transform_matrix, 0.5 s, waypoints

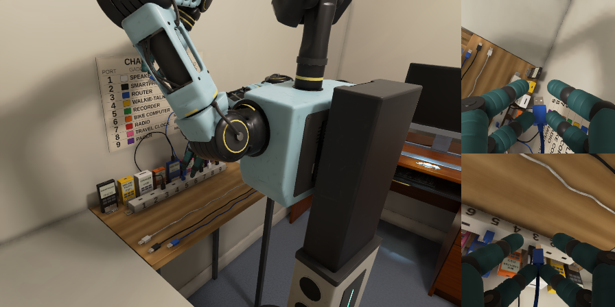R 381 106 136, 28 24 -93, -62 78 1, 27, tips 19 -22 131, 19 22 131, -19 8 131, -19 -8 131. L 383 211 453, 16 51 -85, 76 48 43, 17, tips 18 17 131, 19 -17 131, -19 -11 130, -19 16 131. Base. Camera -322 557 579, 68 -60 -42, -65 -76 5
right matrix: -0.732 -0.621 0.281 0.381 -0.574 0.783 0.239 0.106 -0.368 0.014 -0.930 0.136; gripper: 0.027; thumb: 0.019 -0.022 0.131; index: 0.019 0.022 0.131; middle: -0.019 0.008 0.131; ring: -0.019 -0.008 0.131
left matrix: -0.628 0.761 0.160 0.383 0.715 0.484 0.505 0.211 0.308 0.432 -0.848 0.453; gripper: 0.017; thumb: 0.018 0.017 0.131; index: 0.019 -0.017 0.131; middle: -0.019 -0.011 0.130; ring: -0.019 0.016 0.131
base: 0.000 0.000 0.000

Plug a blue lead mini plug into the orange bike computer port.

right matrix: -0.860 -0.400 0.318 0.414 -0.370 0.917 0.151 0.122 -0.352 0.012 -0.936 0.147; middle: -0.019 -0.008 0.123; ring: -0.019 0.008 0.123
left matrix: -0.839 0.514 0.181 0.380 0.543 0.764 0.348 0.242 0.041 0.390 -0.920 0.422; middle: -0.019 0.004 0.123; ring: -0.019 0.001 0.125
base: 0.000 0.000 -0.001
